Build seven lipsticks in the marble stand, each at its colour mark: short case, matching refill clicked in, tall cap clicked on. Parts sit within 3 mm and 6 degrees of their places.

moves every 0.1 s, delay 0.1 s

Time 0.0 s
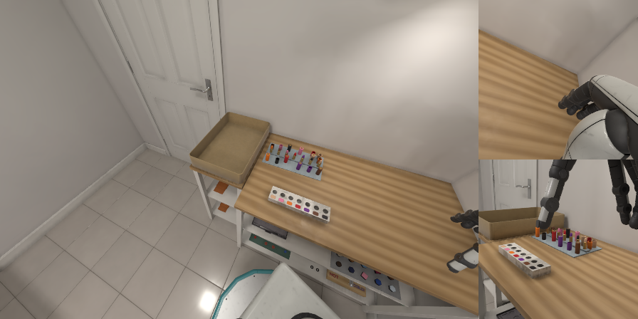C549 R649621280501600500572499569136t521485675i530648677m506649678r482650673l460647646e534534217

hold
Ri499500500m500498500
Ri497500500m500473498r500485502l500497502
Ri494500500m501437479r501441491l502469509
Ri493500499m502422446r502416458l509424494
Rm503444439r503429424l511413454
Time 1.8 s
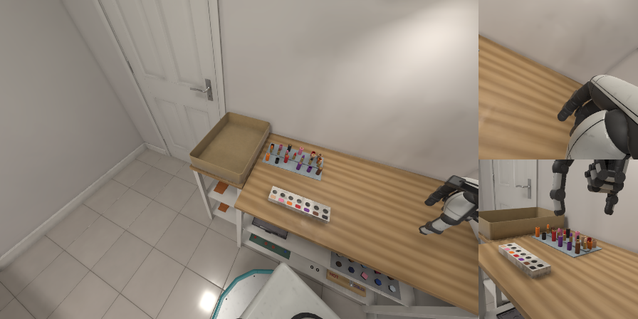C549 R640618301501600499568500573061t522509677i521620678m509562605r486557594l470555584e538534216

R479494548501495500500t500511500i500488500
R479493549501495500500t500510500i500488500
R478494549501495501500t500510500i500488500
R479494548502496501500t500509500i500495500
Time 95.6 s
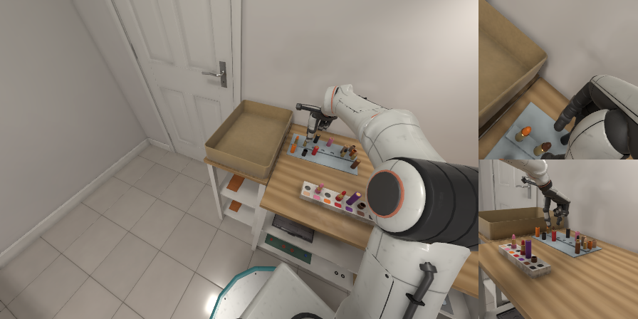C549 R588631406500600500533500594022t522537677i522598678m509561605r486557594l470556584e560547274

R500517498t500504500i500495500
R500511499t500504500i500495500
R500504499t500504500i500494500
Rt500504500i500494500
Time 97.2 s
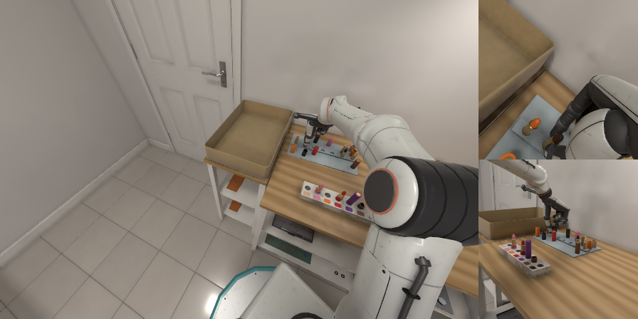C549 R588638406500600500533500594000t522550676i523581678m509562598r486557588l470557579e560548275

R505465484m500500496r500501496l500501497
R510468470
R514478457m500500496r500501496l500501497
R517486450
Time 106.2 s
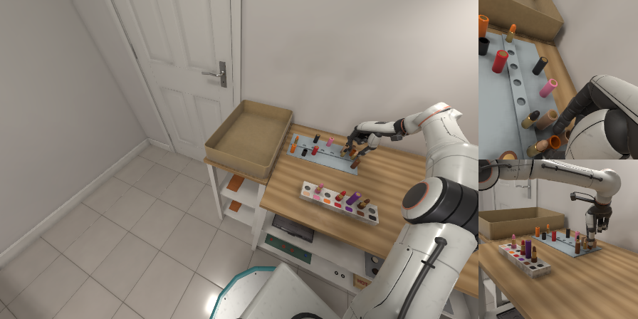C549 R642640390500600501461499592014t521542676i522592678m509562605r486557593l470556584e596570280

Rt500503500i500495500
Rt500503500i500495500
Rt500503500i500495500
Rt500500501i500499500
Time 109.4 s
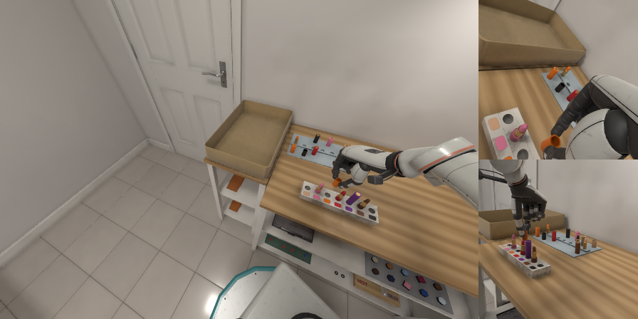C549 R592623334500600504484496599006t522547676i523584678m509564589r486560580l469559573e548529221

R492523491t502511497i501490497r499501499
R497516496
R500508498499500500500
hold
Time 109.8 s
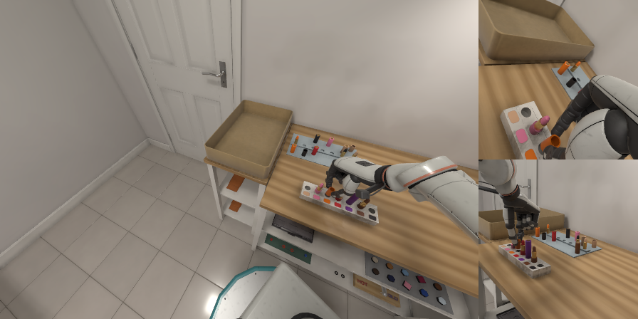C549 R589632331500600503484497599006t522547676i522584678m509564589r485561579l469559572e546530218

hold
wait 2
R500501500
R500502500501500500500
R500504499
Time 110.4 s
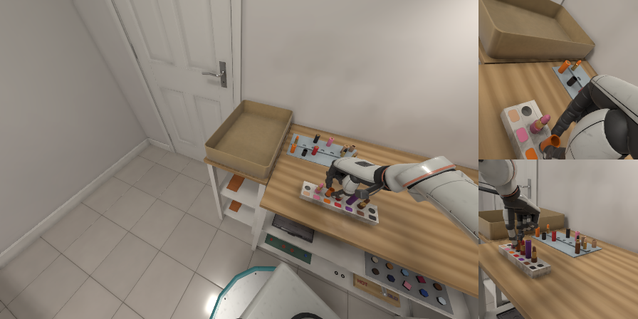C549 R589632331500600502484498599006t522547676i522584678m509564589r485561579l469559572e546530219

R501504499
R501505499
R500505499
R500505499
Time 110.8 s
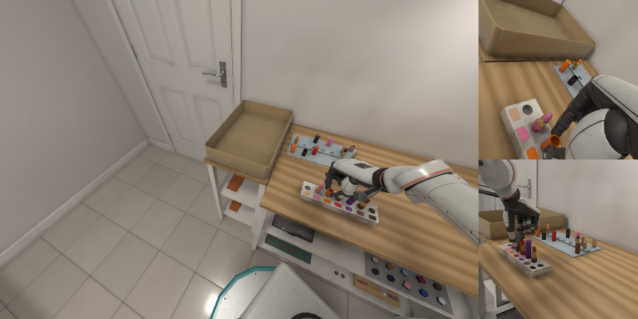C549 R589634331500600503484497599006t522547676i522584678m509564589r485561579l469559572e546530219

R500505499
R500505499
R500505500
R500503500
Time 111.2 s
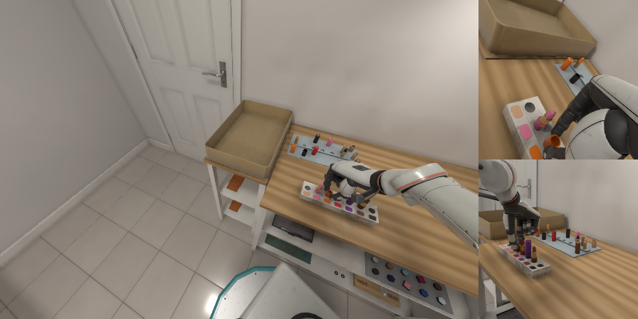C549 R589637331500600503484497599006t522547676i522584678m509564589r485561579l469559572e547530220

R500501499
hold
hold
Rt500510497i501491497
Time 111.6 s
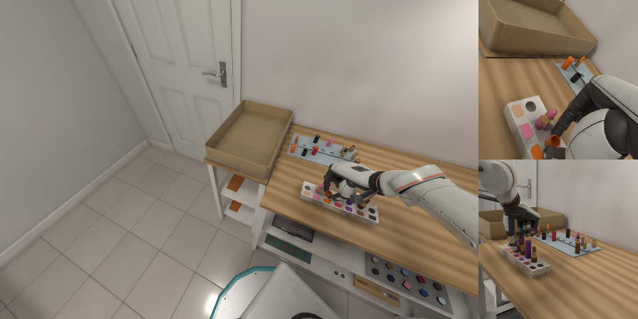C549 R589638331500600503484497599006t522547676i522584678m509564589r485561579l469559572e547530220

R500499499t500504499i500496499
Rt500499500i500501500
hold
Rt500498500i500502500
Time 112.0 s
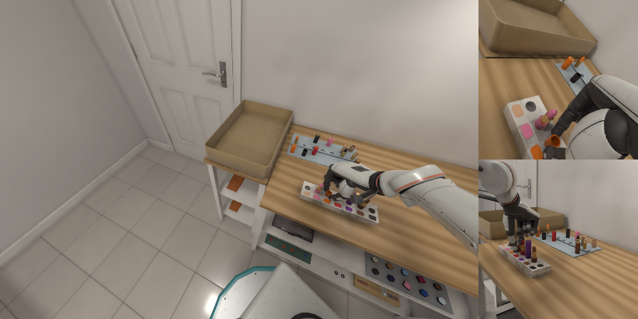C549 R589638331500600503484497599007t522546676i522585678m509564589r485561579l469559572e547530220

Rt500498500i500502500
Rt500496500i499504500
R500498499t500491500i499510500m500497505r500498506l501497504
R500493499i499510500m500498510r500498505l501496505
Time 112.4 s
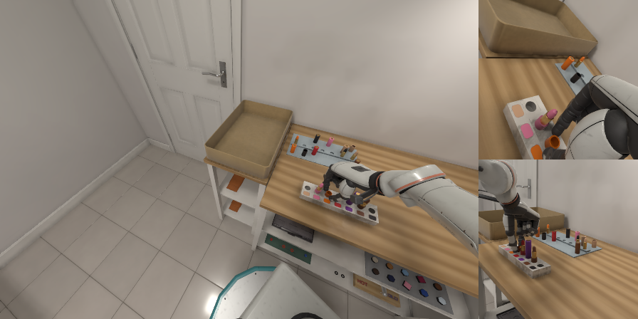C549 R589638331500600503484497599011t522543676i522588678m509564589r485561579l469559572e547530220

R501486500m500499507r500497510l500499506
R503473503500501500500i500503500m500500504r501499507l500499504
R505462506500502500500m500500503r500500505l501500502
R511462512500502500500r500500503l501500502
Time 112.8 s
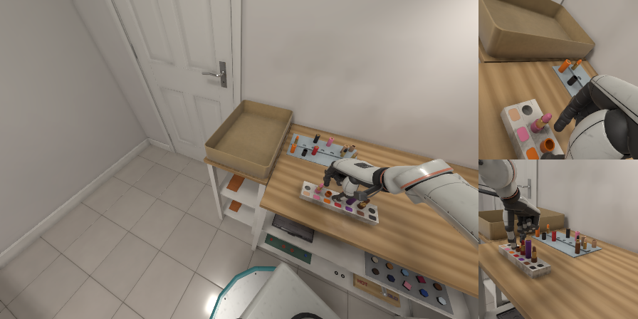C549 R590631331500600503485497599023t522536676i521598678m509561598r486557589l469557579e546530218

R517470520499502500500m499500503r500500503l501500502
R525482529499503500500m499500503l500500502
R530493535500503500500m500500503r500500502l500500502
R533501539500503500500m500500503l500500503
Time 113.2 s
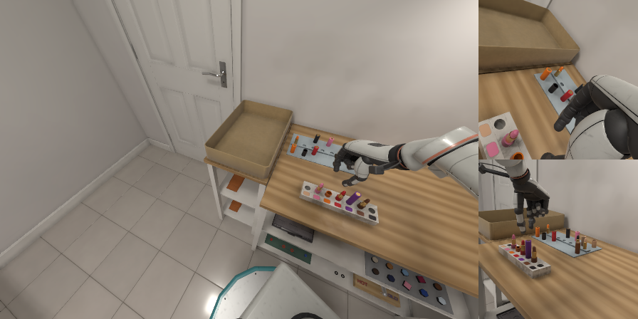C549 R597618340500600502489498599023t522535676i522598678m509561601r486558593l470556582e549529223

R534505540500504500500m500501503
R534507540501504500500
R535507540501503499500m500501502
R534506540501503499500
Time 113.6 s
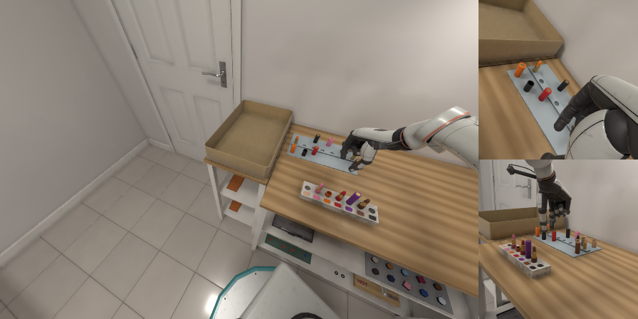C549 R611620357499600501493499600023t522535676i522599678m509561604r486557594l469556584e562532241

R534506541501504499500
R534506540502504499500
R535506540502504498500
R534506540502504498500
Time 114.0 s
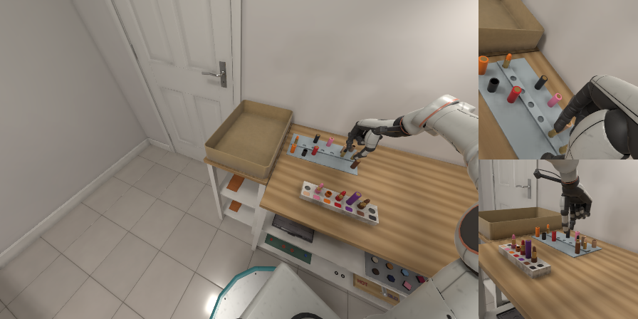C549 R626623374499600499498500600024t522535676i522598678m509562605r486557594l469556584e574541258

R533506540501504499500
R531506536501503499500
R527505531
R518504521
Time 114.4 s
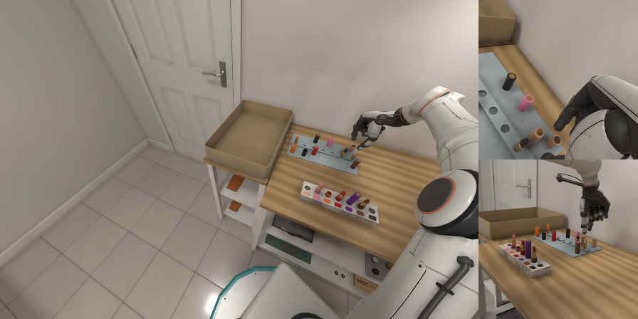C549 R640626391499600498503502600024t522535676i522599678m509562605r486557594l469556584e585556274

R511504513502501499500
hold
R502500501
hold
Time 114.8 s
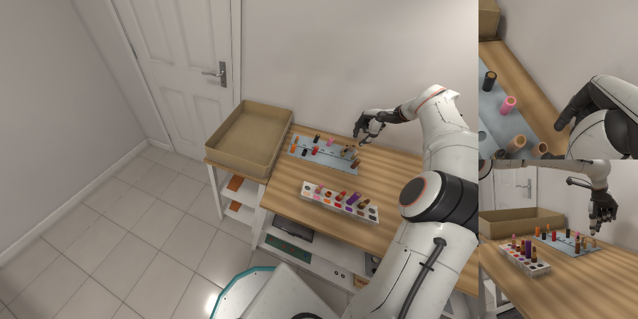C549 R645628397500600499504501600024t522535676i522598678m509562605r486557594l469556584e590565280

hold
R500506499i500498500
R500513499t500504501i500495500
R500521499
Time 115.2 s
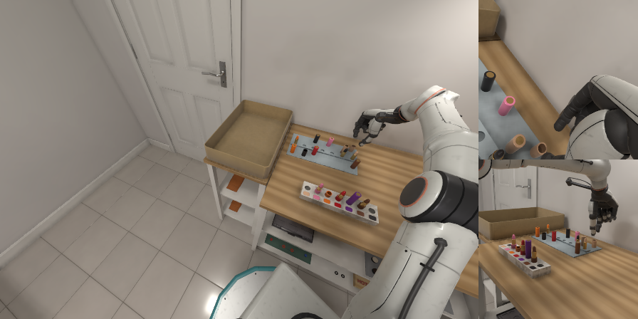C549 R646628398500600500504500600023t522535676i522598678m509562605r486557594l469556584e590564280

R500522499i500495500
R500519498t500505500i500495500
R500512498t499506500i500495500
Ri500494500
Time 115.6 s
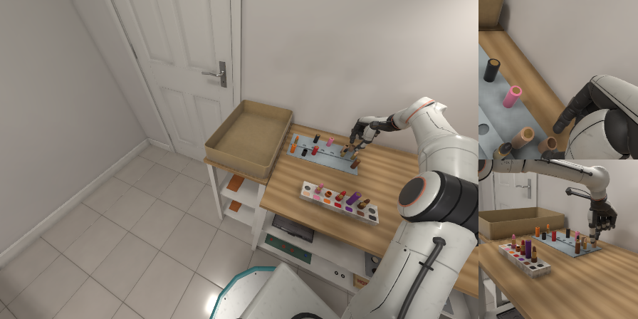C549 R646638398500600500504500600016t522540677i522592678m509562605r486557594l469556584e590565280

R500501499t499506500i500494500
Rt500506500i500494500
Rt500506500i500494500
Rt501504498i501496498m500500499
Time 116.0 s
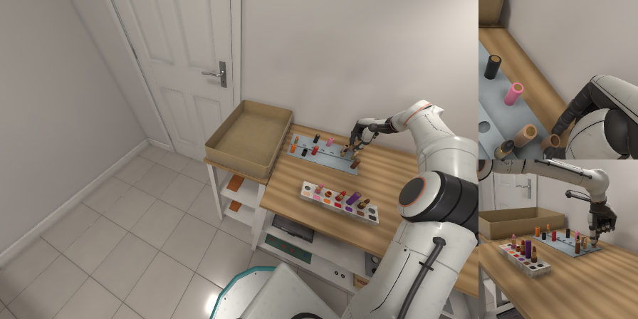C549 R646640398500600500504500600007t521546677i522586679m509562606r486557594l469556584e590565280

Rt501508497i502491497m500500496r500500497l501500497
Rt501513495i502487495m500499495r500500496l501501496
Rm500500495r500500496
Rt501513496m500500495r500500496l501501496
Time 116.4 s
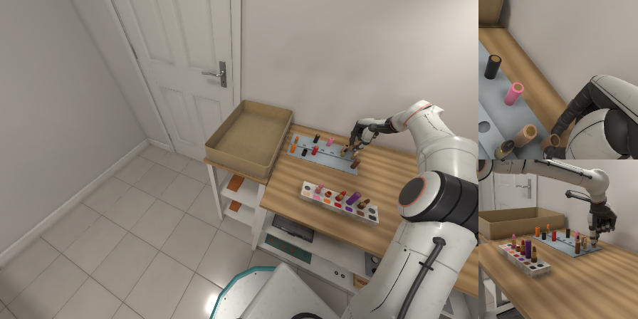C549 R646640398500600500504500600005t521547677i523585678m509562603r486557592l470556583e590565280

Rm500500495r500500496
R500498499m500500496r500501496l501501497
R500497498m500500496r500501496l500501497
Rm500500496r500501496l500501497
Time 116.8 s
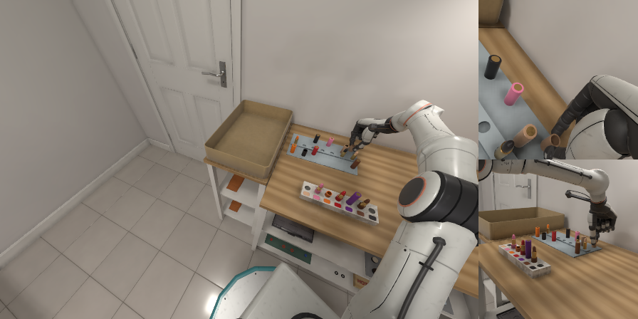C549 R646639398500600500504500600005t521547676i522585678m509562597r486558587l470557578e590565280

hold
Rm500500496r499501496l500501497
R499499499
R499495499m500501497r499501497l500501498
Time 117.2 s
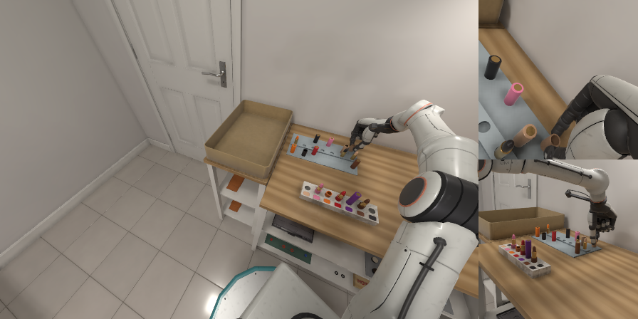C549 R646639398500600500504500600005t521547676i522585678m509562592r486558582l469559574e590565280

R500488499m500502498r500502498
R498477497
R494465494500499500500
R486460488500498500500
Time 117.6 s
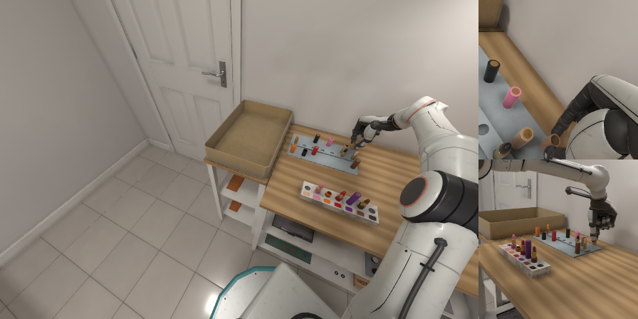C549 R645635397500600500504500600006t521547676i522585678m510564589r486560580l469560572e589564279

R477466480500498500500
R468477473500497500500
R462486468500497500500
R459493465500497501500
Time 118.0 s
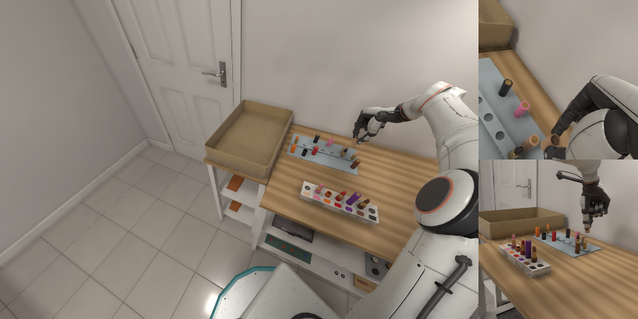C549 R636621390501600501501499600006t521547676i522585678m510564589r486560579l469560572e582552271

R458496464499497501500
R458498464499496501500
R458498465499496501500
R458498465499497501500
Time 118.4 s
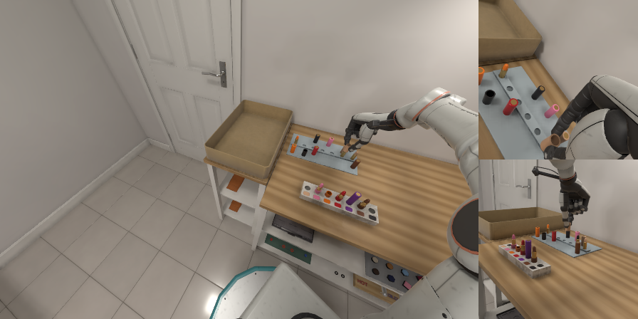C549 R618619376501600502497498600006t521547676i522585678m510564589r486560579l469560572e570538255

R458497466499497501500
R458497466499496501500
R459497465499496501500t503512497
R458498465499497501500
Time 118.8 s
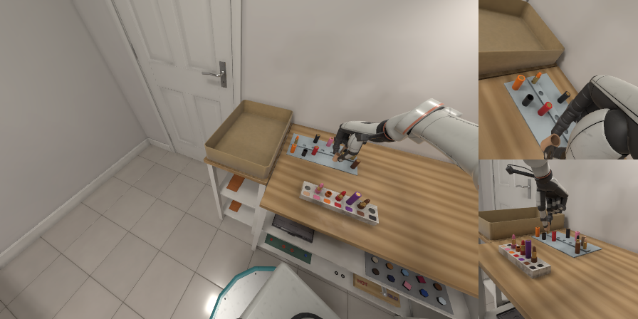C549 R602618363501600503493497600006t521547676i522585678m510564589r486560579l469560572e558532239

R458498465499497501500
R460502467499496501500
R461509468499496501500
R468519474
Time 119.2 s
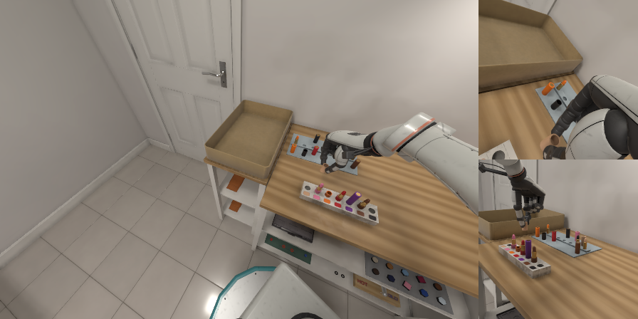C549 R584618349501600503488497599006t522547676i522584678m510564589r486560579l469560572e548529222

R478528482499498501500
R488528489
R496521495499499501500
R500511498
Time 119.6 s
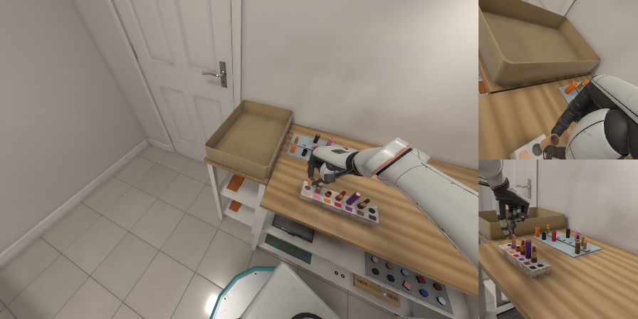C549 R572628339501600503485497599006t522547676i522584678m510564589r486560579l469560572e546530215

hold
R500500499
hold
hold
hold
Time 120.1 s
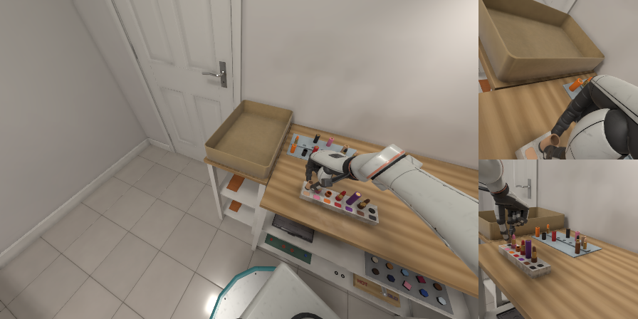C549 R571632338500600502484498599006t522547676i522584678m510564589r486560579l469560572e546530216

hold
R501500500
hold
Rt501513497
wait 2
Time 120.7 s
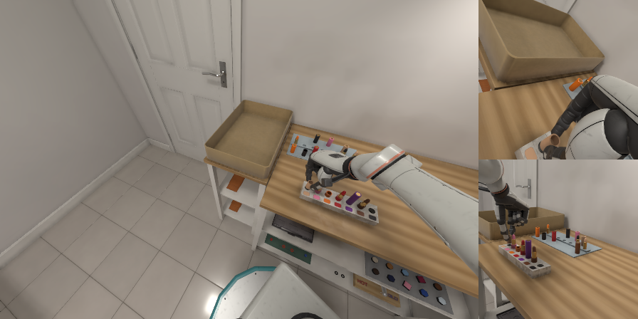C549 R572632339500600502484498599006t522547677i522584678m510564589r486560579l469560572e546530217

R500501499
R501503500
R501504500
R501504500
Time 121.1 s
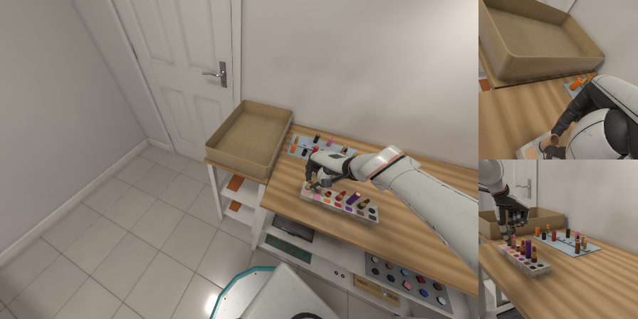C549 R572633339500600502485498599006t521547677i522584678m510564589r486560579l469560572e547530217

R500504499
R500504499
R500504499
R500504499
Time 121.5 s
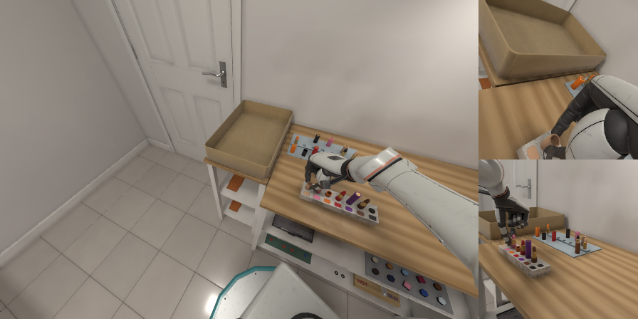C549 R572635339500600502484498599006t521547677i522584678m510564589r486560579l469560572e547530218

R500504499
R500504499
R500504499
R500504499
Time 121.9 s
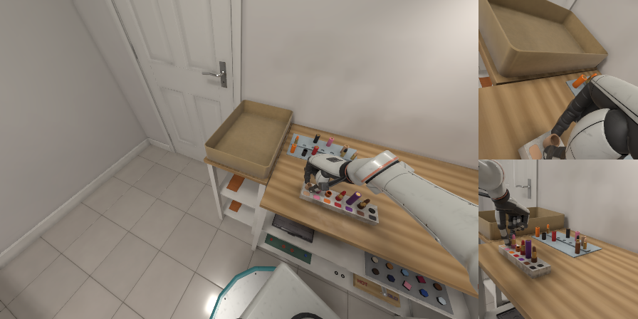C549 R572637339500600502484498599006t521547677i522584678m510564589r486560579l469560572e547530219

R500503499
hold
hold
Rt501506498i501494498
R501499499t500499500i500499500
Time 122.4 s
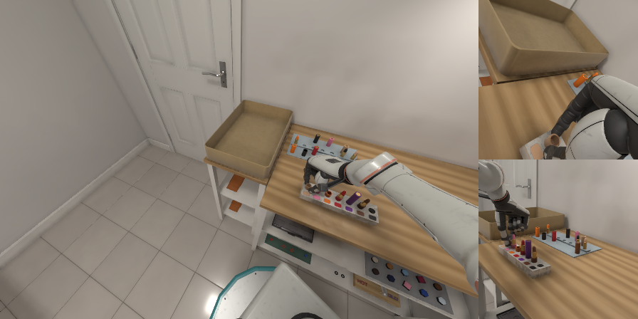C549 R572638339500600502484498599006t521547677i522585678m510564589r486560579l469560572e547530219

Ri500501500
Rt500498500i500501500
Rt500498500i500502500
Rt500497500i499502500
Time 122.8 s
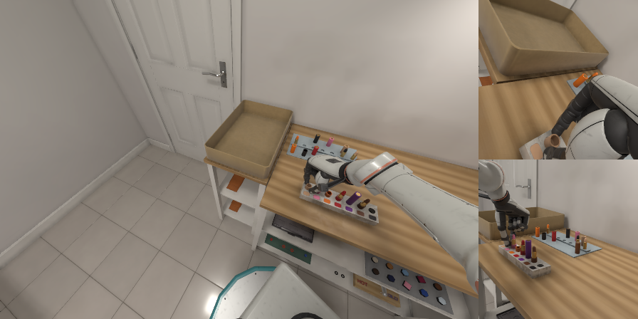C549 R572638339500600502484498599009t521545677i522586678m510564589r486560579l469560572e547530219

Rt500492500i499509500m500497504r500500504l501497503
R500498500t500490500i499510500m500499505r500498505l500498504
R500493500t501493500m499498511r500497510l501497508
R501485499500501500500i500504500m499501507l500499505
